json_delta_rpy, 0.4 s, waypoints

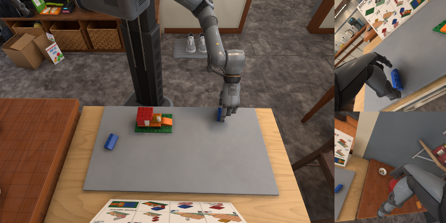R 526 42 476, 0 0 -100, 100 0 0, 96, tips 17 -13 122, 29 106 123, 6 107 125, -18 107 121. L 226 618 50, 0 0 -100, -90 -44 0, 49, tips 17 -1 124, 28 -91 125, 6 -44 75, -13 -40 67. Base. Camera 768 633 743, -51 -27 -81, -45 89 -2

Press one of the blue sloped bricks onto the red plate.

{"right": {"position": {"x": 0.3, "y": 0.0, "z": -0.1}, "thumb": {"thumb_x": 0.0, "thumb_y": 0.1, "thumb_z": 0.0}}, "left": {"position": {"x": 1.0, "y": -0.1, "z": -16.7}, "rotation": {"roll": 0.1, "pitch": -0.2, "yaw": 0.1}, "grip": 0.52, "thumb": {"thumb_x": 0.1, "thumb_y": 0.3, "thumb_z": 0.0}, "index": {"index_x": -0.2, "index_y": -0.2, "index_z": 0.0}, "middle": {"middle_x": 0.0, "middle_y": 0.0, "middle_z": 0.4}, "ring": {"ring_x": 0.0, "ring_y": 0.3, "ring_z": 0.2}}}
